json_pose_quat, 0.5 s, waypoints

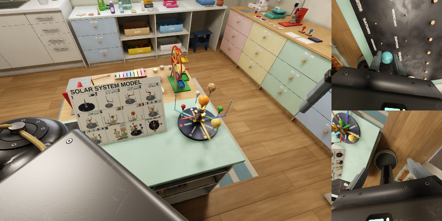R 441 -120 471, 0 0 -100, 0 -100 0, 110. L -143 642 77, -1 0 -100, 92 40 -1, 30. Base. Head 36 48. Camera 113 46 682, 54 39 -74, 59 -81 0
{"right": {"position": [0.441, -0.120, 0.471], "rotation": [0.000, 1.000, 0.000, 0.001], "gripper": 0.110}, "left": {"position": [-0.143, 0.642, 0.077], "rotation": [0.004, -0.549, -0.836, 0.001], "gripper": 0.030}, "base": [0.000, 0.000, 0.000], "head": [0.629, 0.839]}

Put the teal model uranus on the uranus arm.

{"left": {"position": [0.043, 0.588, 0.116], "rotation": [0.003, -0.549, -0.836, 0.001], "gripper": 0.020}}
